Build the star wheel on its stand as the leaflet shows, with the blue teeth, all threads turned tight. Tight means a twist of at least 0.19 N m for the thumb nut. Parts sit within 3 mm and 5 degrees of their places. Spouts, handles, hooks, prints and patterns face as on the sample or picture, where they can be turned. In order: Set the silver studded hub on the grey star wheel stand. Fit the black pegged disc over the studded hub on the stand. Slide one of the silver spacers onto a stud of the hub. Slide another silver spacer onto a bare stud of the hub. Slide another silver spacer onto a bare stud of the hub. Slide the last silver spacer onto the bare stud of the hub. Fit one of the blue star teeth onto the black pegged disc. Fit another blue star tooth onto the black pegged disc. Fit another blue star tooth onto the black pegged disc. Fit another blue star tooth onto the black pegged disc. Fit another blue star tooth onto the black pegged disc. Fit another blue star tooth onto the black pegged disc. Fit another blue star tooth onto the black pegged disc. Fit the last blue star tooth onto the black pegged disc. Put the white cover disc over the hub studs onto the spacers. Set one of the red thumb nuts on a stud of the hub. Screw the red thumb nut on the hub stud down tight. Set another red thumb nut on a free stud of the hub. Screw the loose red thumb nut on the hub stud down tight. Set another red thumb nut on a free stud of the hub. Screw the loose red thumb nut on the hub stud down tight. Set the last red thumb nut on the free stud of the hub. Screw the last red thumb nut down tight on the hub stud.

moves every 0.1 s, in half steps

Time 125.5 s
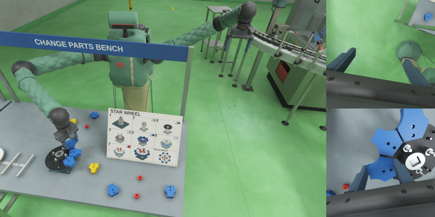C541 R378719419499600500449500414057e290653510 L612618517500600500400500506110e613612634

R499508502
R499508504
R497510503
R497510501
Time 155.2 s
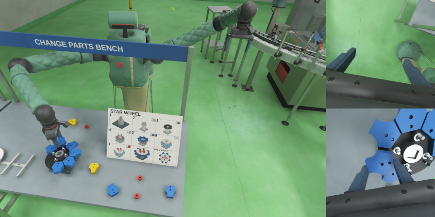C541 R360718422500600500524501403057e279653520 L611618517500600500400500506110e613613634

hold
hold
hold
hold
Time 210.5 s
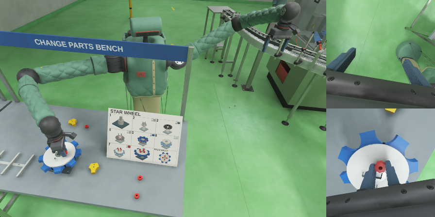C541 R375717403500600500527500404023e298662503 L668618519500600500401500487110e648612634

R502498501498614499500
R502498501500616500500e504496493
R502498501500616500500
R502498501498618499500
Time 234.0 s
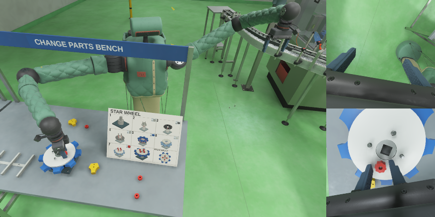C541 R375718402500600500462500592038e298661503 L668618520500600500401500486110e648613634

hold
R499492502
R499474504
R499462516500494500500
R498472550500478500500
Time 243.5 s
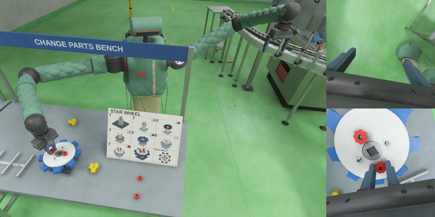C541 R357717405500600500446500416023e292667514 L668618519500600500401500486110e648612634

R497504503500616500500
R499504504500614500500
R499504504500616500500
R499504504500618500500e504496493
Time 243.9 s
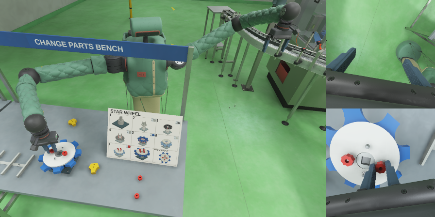C541 R357717405500600500404500473023e292667514 L668618519500600500401500486110e648612634

R499502504500618500500
R499502504500614500500
R499502504500616500500
R499502504500616500500e501500496
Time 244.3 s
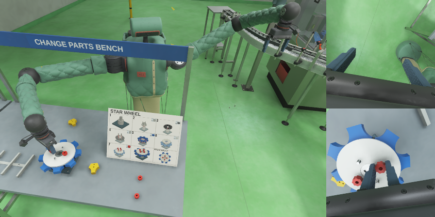C541 R357717405500600500422500562023e292667514 L668618519500600500401500487110e648613634

R499502504500616500500
R499502504500618500500
R499502504500616500500e504498495
R501502504500614500500
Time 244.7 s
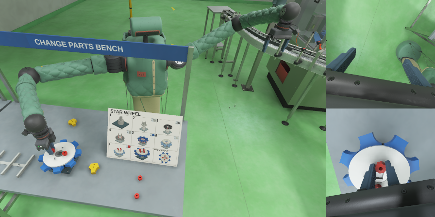C541 R357717405500600500494500600023e292666514 L668618519500600500401500487110e648612634

R501502504500614500500
R499502502500610500500
R499502502500572500500
hold
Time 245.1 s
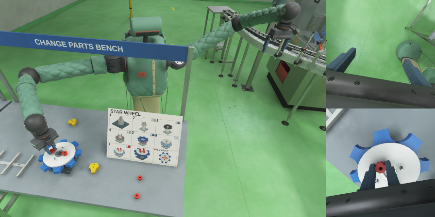C541 R357717406500600500552500586023e292667514 L668618520500600500401500486110e648612634

hold
hold
R499500502500490500510
R499500502500472500500
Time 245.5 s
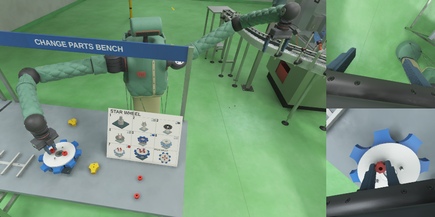C541 R357717406500600500549500587023e292667514 L668618519500600500401500486110e648612634

R499500502500438500500e504492493
R499498502500404500500
R499494502500388500500
R499498504500388500500
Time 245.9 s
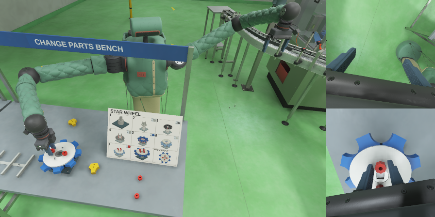C541 R357717406500600500493500600033e292666514 L668618519500600500401500486110e648612634

R499498502500386500500
R499498502500386500500e501500496
R499498502500386500500
R499498502498386499500
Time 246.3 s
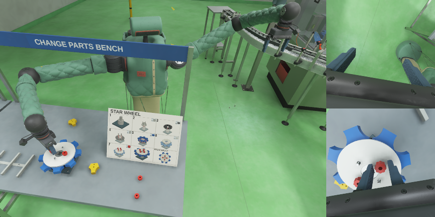C541 R357717406500600500421500561033e292667514 L668618519500600500401500486110e648612634

R499498502500386500500e504500493
R499496502500386500500
R499496502500388500500
R499498502500384500500
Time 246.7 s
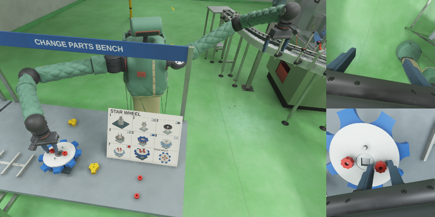C541 R357717406500600500404500473033e292667514 L668618519500600500401500486110e648612634

R497498501500386500500e504496493
R497498501500386500500
R499496502500388500500
R499498502500386500500
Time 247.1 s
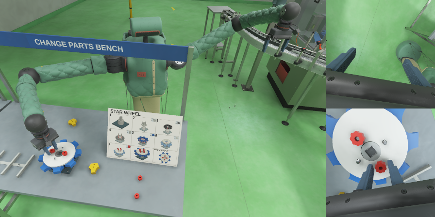C541 R357717406499600500456500410033e292667514 L668618519500600500401500487110e648613634

R499498502500384500500e504496493
R499498502500384500500
R499498502500386500500
R499498502500386500500
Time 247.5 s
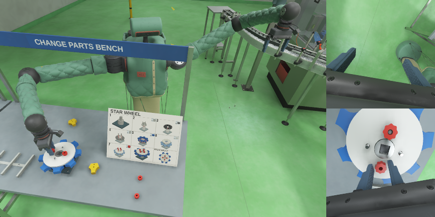C541 R357717406500600500538500408033e292667514 L668618519500600500401500486110e648613634

R499498502500386500500
R499498502500388500500e505496491
R497498501500386500500
R499496502500386500500
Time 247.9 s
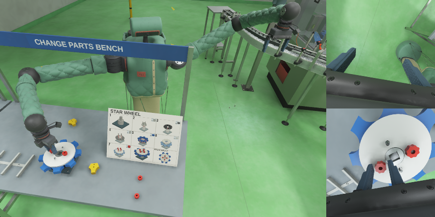C541 R357717406500600499594500466033e292667514 L668618519500600500401500486110e648612634

R499498504502386501500
R499498502500392500500
R499498502500434500500e504496493
R499498502500476500500
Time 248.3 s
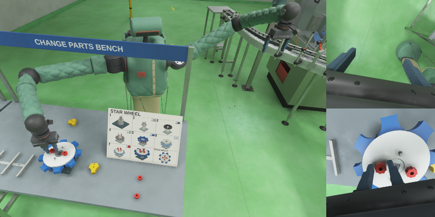C541 R357718406500600500597500525033e292667514 L668618519500600500401500486110e648613634

R499496502
hold
R499498502500502500467
R499498502500512500500
R497498501500528500500
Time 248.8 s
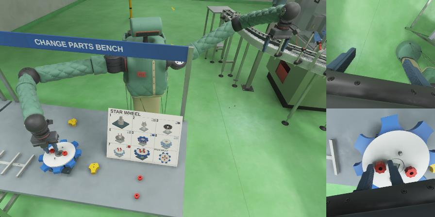C541 R357717406500600500597500523025e292667514 L668618519500600500401500486110e648613634

R497498501500562500500
R499498502500594500500
R499498502500612500500
R499498502500614500500e505496491
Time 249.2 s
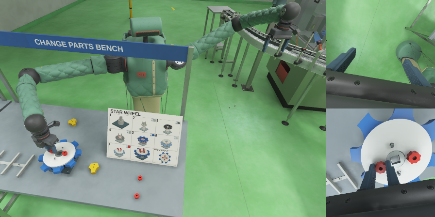C541 R357717406500600500593500464023e292668514 L668618519500600500401500486110e648613634

R497498501500614500500
R497498501500616500500
R497498501500614500500
R497498501500614500500e504496493
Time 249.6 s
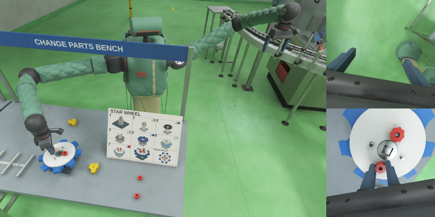C541 R357717406500600500535500406023e292667514 L668618519500600500401500486110e648612634

R497498503500612500500
R497498503500614500500
R497498503500616500500
R499498504500614500500e505496491
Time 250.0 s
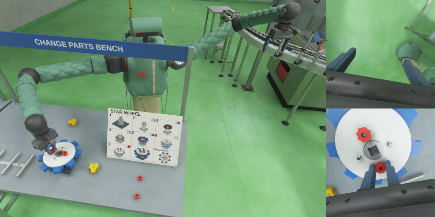C541 R357717405500600500455500411023e292667514 L668618519500600500401500486110e648613634

R499498504500616500500
R499498504500616500500
R499498504500616500500
R499496504501614498500e504494493
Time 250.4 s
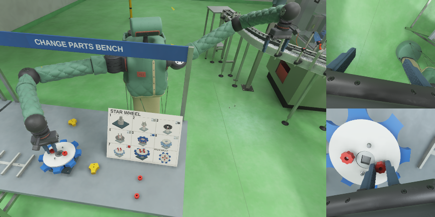C541 R357717405500600500403499474023e292667514 L668618519500600500401500486110e648613634

R499496504501614498500
R499496504500614500500
R499496504500614500500
R499496504500616500500
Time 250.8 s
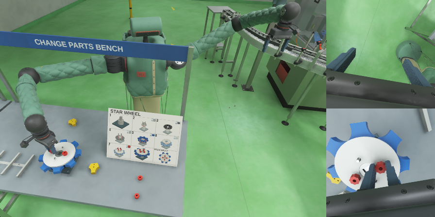C541 R357717405500600500411500545023e292667514 L668618519500600500401500486110e648613634

R499496504498616499500e504498493
R499496504498614499500
R499496504498616499500
R499496504498616499500
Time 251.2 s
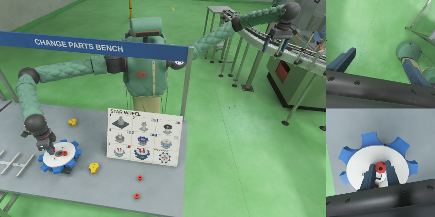C541 R357717405500600500484500599023e292667514 L668618519500600500401500486110e648613634

R499496502500616500500e505494491
R499496502500604500500
R499496502498570499500
hold
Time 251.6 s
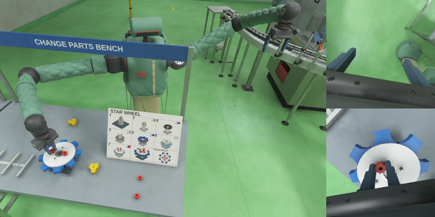C541 R357718406500600500552500585023e292666514 L668618519500600500401500487110e648613634

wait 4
R501494503
hold
R501494503500500500500
hold
hold
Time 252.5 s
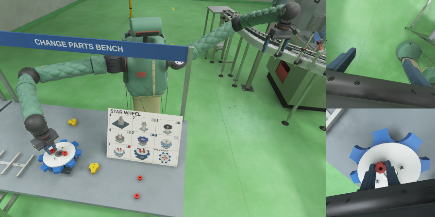C541 R357718406500600500554500584023e292666514 L668618519500600500401500487110e648613634

R499496502500494500510
R499496502500482500500
R501496503500448500500
R499498502499414502500
